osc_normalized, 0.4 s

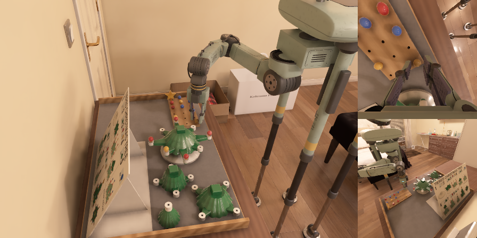R 559 -50 55, 0 0 -100, -86 51 0, 30. Base. Camera 798 901 756, -13 -80 -59, -99 16 0

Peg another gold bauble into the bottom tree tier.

[0.000, -0.005, -0.035, 0.000, 0.000, 0.000, 0.51, 0.000, 0.000, 0.000]
